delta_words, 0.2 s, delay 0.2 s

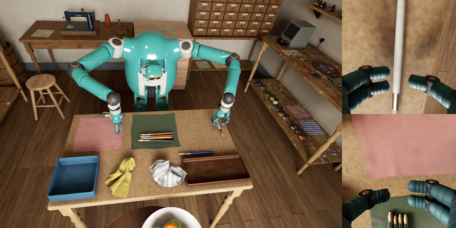R -250 915 806, 0 100 0, -13 0 99, 24, tips 0 -21 130, 12 20 131, -12 20 131. L 401 985 949, -1 100 -1, 99 1 16, 25, tips 0 22 130, 12 -20 131, -12 -21 131. Base. Camera 1000, 5 69 72, 100 -7 0

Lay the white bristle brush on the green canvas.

R right 0 open 1t500500500i500500500m500500500 L left 1 down 13 close 1t500499500i500500500m500500500 B500500500
